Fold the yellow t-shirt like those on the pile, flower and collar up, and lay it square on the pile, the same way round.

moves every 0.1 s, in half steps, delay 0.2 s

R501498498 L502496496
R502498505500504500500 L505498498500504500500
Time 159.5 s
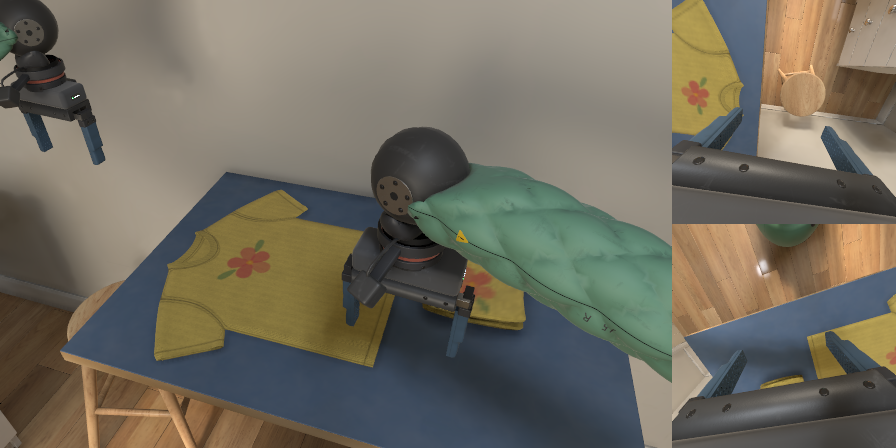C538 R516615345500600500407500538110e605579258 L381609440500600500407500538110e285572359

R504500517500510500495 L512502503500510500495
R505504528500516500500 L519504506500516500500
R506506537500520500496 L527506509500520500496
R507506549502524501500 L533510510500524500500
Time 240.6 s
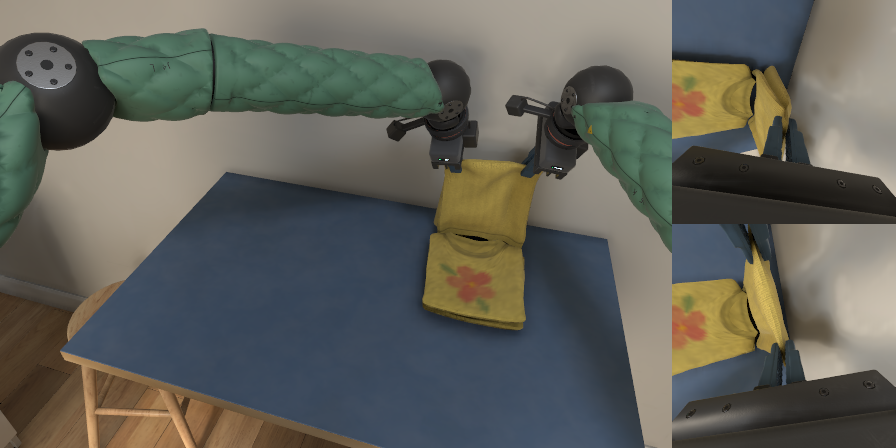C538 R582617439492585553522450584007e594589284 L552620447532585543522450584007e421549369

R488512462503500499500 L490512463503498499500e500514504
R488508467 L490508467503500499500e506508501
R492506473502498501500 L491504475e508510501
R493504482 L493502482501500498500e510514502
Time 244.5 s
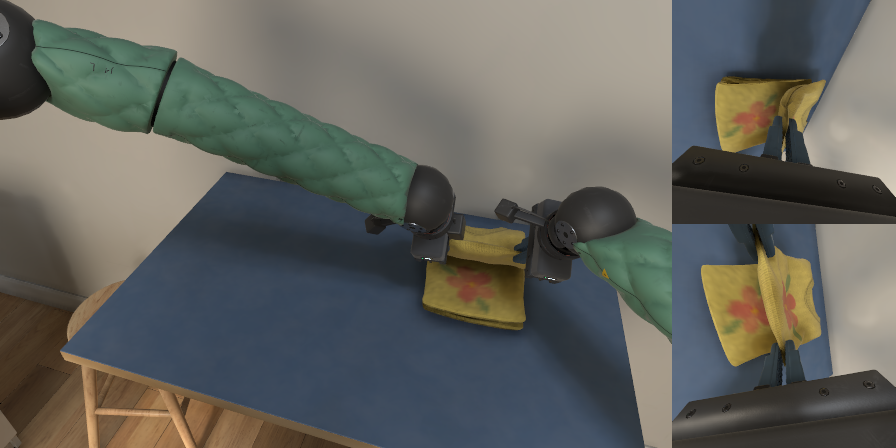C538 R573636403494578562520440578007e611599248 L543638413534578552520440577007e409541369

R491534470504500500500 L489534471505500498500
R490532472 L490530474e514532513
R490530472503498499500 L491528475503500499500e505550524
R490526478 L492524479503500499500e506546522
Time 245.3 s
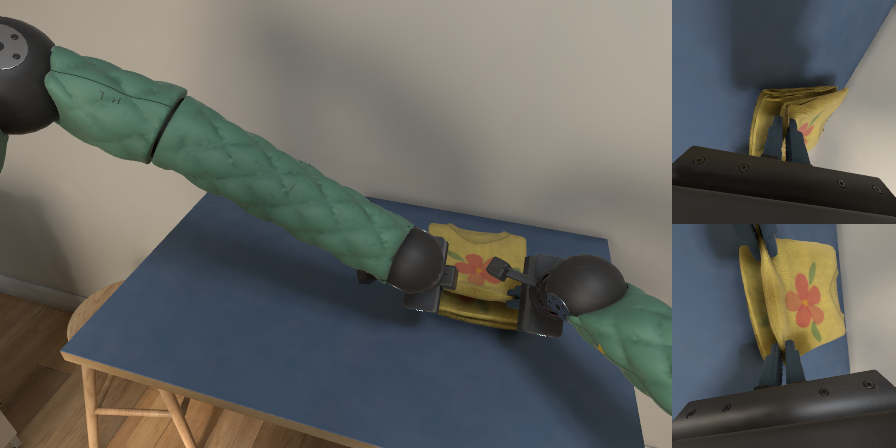C538 R569650392495575565519436575007e614605237 L540651402536575555519436575007e409547372

hold
hold
hold
hold
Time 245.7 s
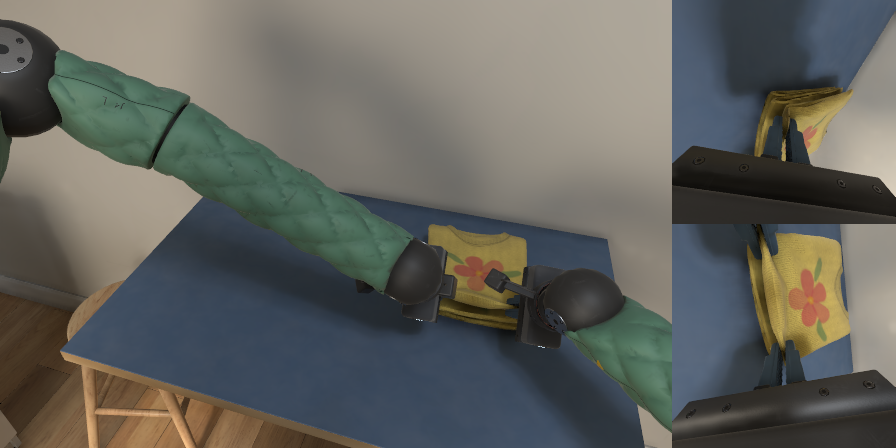C538 R569652390495575566519436574007e614606235 L540652400536575556519436574007e410547373

R498500499 L497500497
R497504497 L496504494
R497506497 L496506494
R497504497 L496504494
R497502497 L496502494
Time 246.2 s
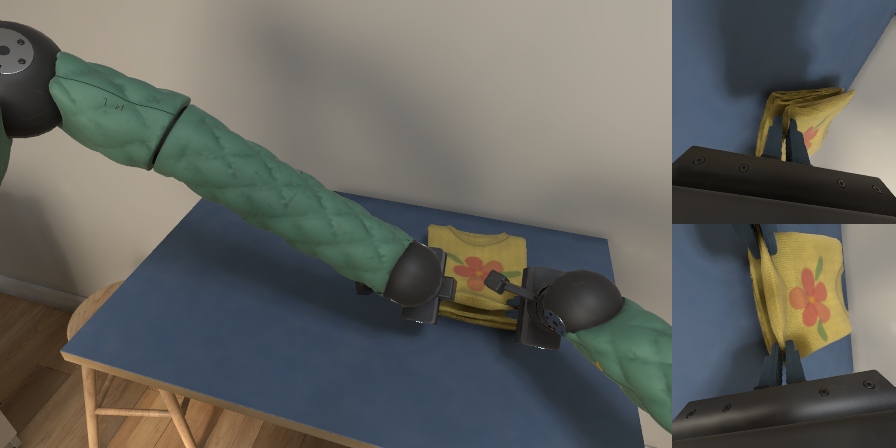C538 R569653390495575566519436574007e614607235 L540653399536575556519436574007e410548373

R497502497
hold
hold
R498500499500500500509 L496500498500500500509
R497498501 L497498501
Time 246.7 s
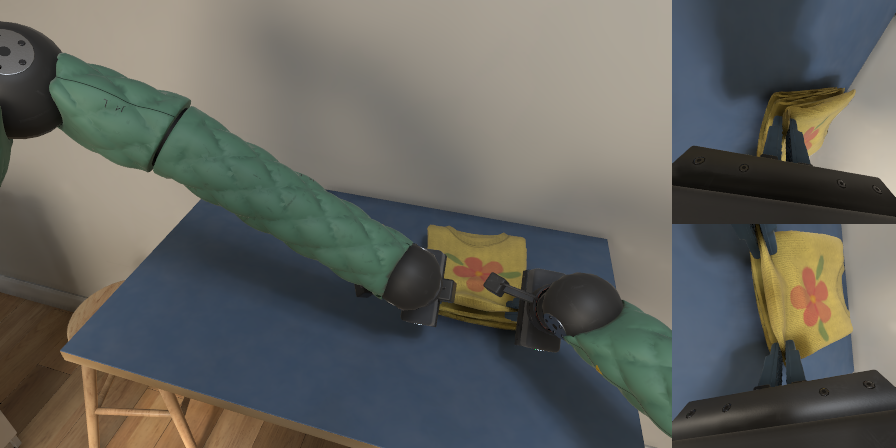C538 R569654390495575566519435574007e614607235 L540654399536575556519435574007e410548373

R498496504497500501521 L498496504497500501521
R501490509 L499490506
R501484509500500500508 L499486506500500500508
R498484504 L498484504
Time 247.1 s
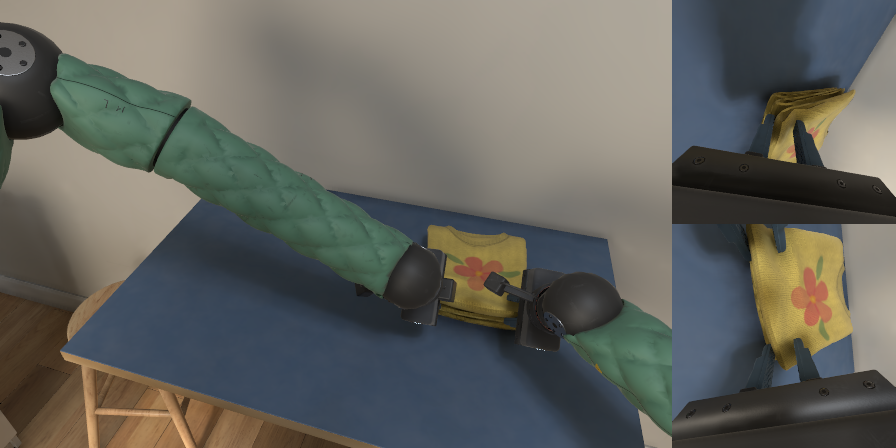C538 R569654390495575566519436574028e614607235 L540654400536575556519435574028e410548373

R498486499500500500504e499494513 L497486501500500500504
R497488492 L495488496e510504498
R495486487 L492490488
R494486478 L490486478
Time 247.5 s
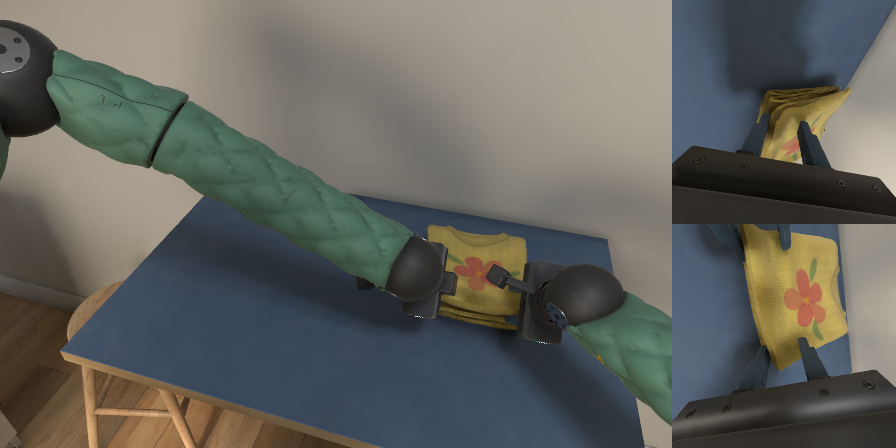C538 R570651392495575566519436574040e614606236 L540651401536575556519436574040e409547373

R493484471 L488484473
R494478463 L484476467
R496470459 L479470463
R497464457 L478466460e495482491
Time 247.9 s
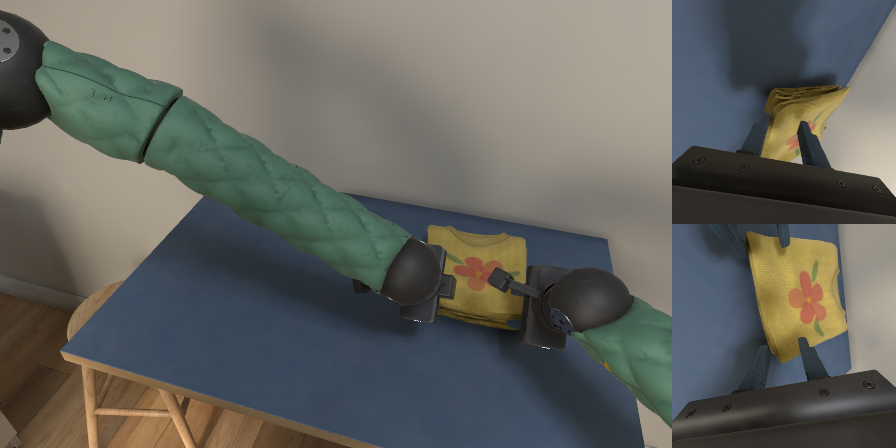C538 R569649387495575566519436574040e615605233 L538649396536575556519436574040e409545372

R497460455 L478460460e496478489
R497456455 L478454460e492474488
R499456458 L476458464
R498470475 L484472478
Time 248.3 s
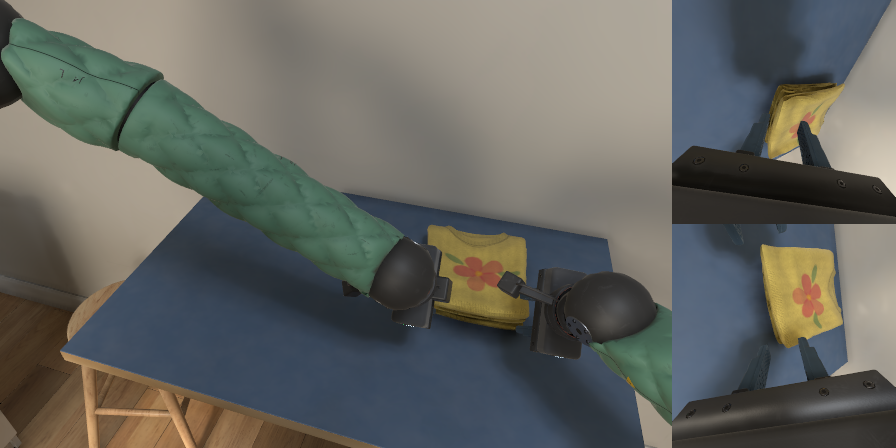C538 R569643379495575566519436574040e616603224 L535643389536575556519436574040e405538369

hold
R497498501
hold
hold
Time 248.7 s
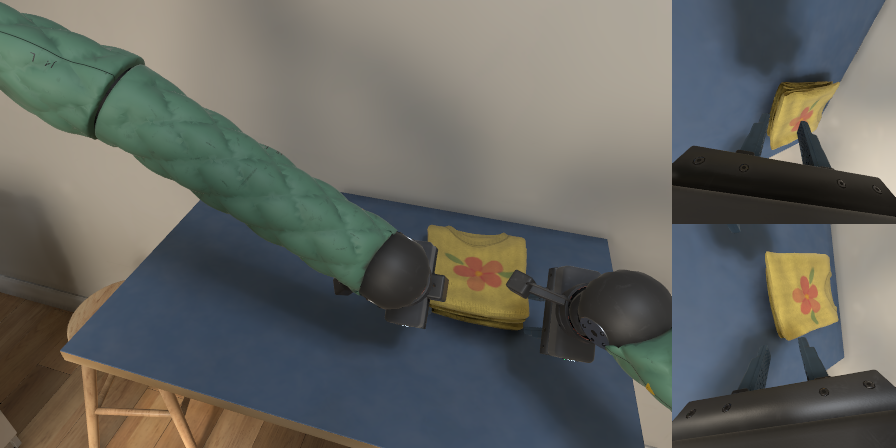C538 R569637373495575566519436574040e616601219 L532637384536575556519436574040e402534368

hold
R497494497 L497494497
L497496497
hold
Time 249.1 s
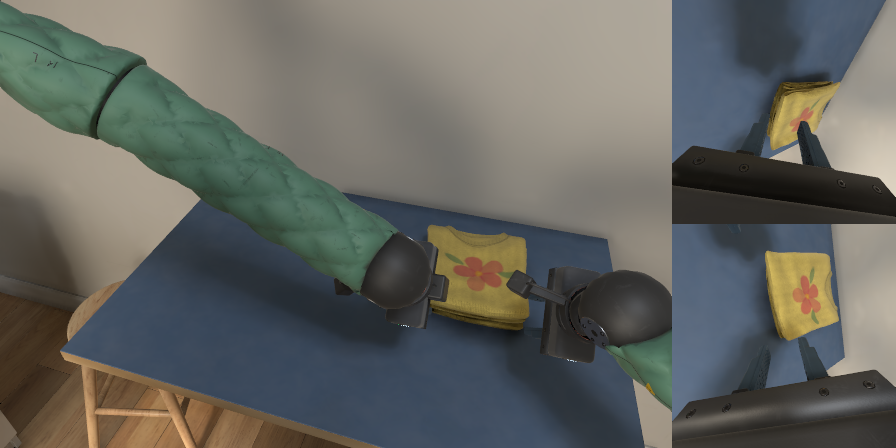C538 R569637373495575566519436574040e616601219 L532637384536575556520436574040e402534368

hold
hold
R502480494496500498510 L494480498497498503510
R508462491490502498526 L490462493491498505526
R514442487483502499500 L487442490486498507500
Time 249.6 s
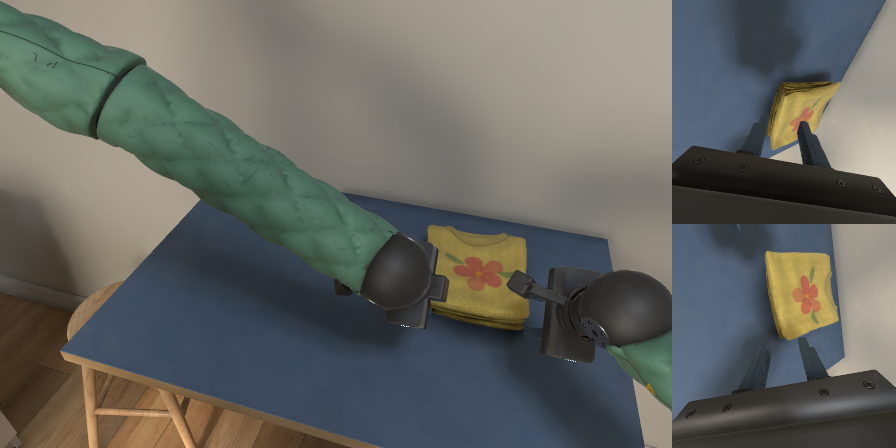C538 R569637373495575566519436575040e616601219 L532637384535575555520436574040e402534367

R517430486480502500519 L484434491483496510518e485486495
R521424483478504499500 L484426491482496512500e487486494
R523424482477504499516 L485424489482496512517e488492497
R522424484477504499500 L483424488480496511500e488498502
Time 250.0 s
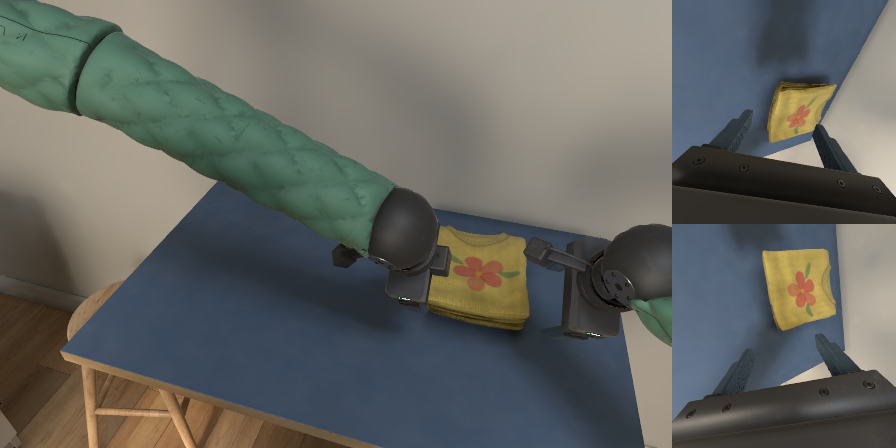C538 R573625371496582557520445581084e616597221 L530626382529583548521445581084e398530366

R520428485478504499510 L483428488481496509509e493500501
R515438485483504499500 L487438490485496509500e499502502
R512452488486502498500 L491454492489498506500e506506502
R505472493 L493474495494500504500
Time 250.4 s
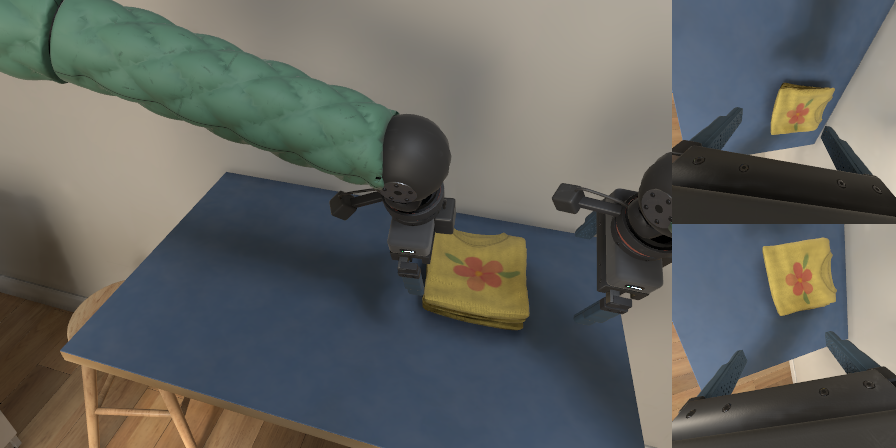C538 R578611367498590543523458588110e615590225 L527611380522590537523458588110e393526365

hold
R498496499
hold
hold
hold
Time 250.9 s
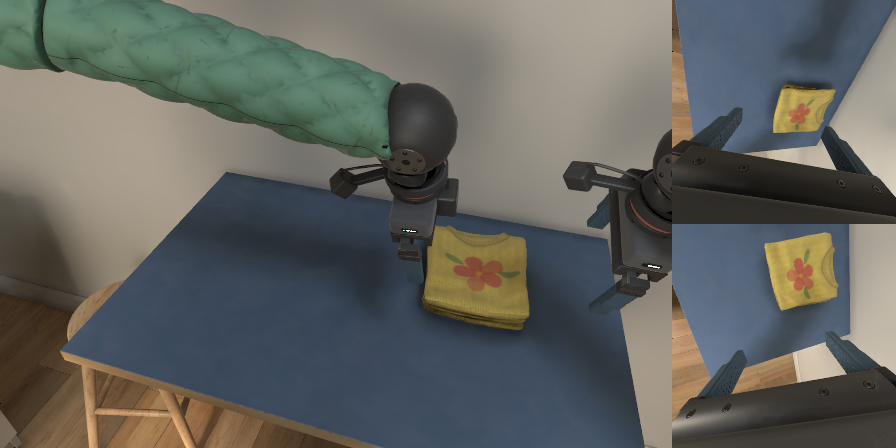C538 R579606366499592539523463590110e614587228 L526607379519592534524462590110e392525364

hold
R497498501 L497498501
hold
hold
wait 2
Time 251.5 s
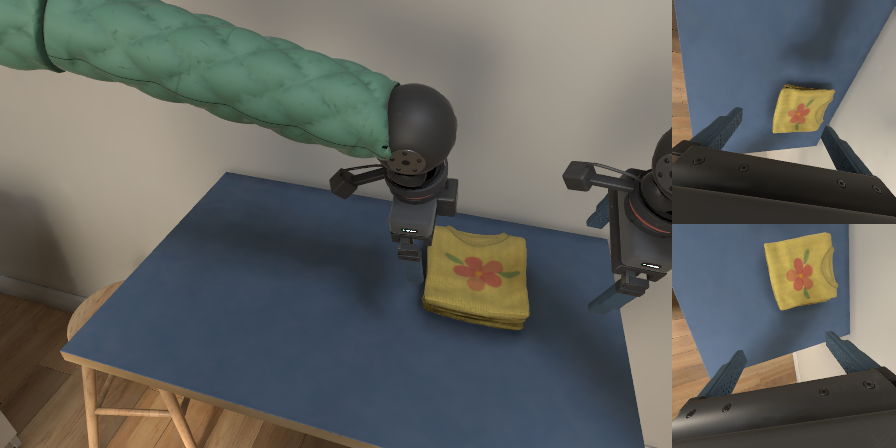C538 R579607366499592539523463590110e614587228 L526607380519592534524462590110e392526364

hold
hold
hold
hold
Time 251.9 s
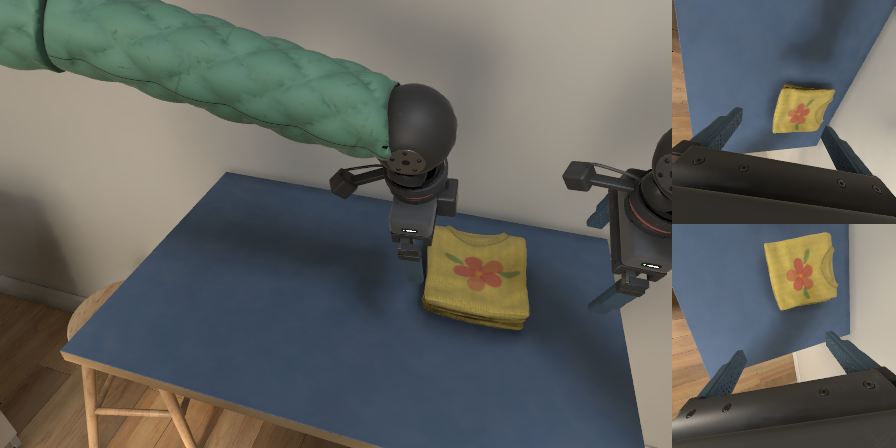C538 R579607366499592539523462590110e614587228 L526607380519592534524462590110e392526364

hold
hold
hold
hold
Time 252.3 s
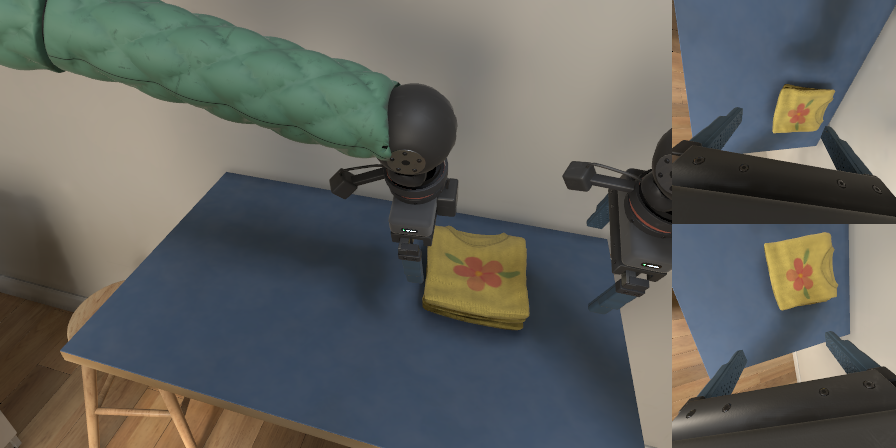C538 R579607366499592539523462590110e614587228 L526607380519592534524462590110e392526364

done
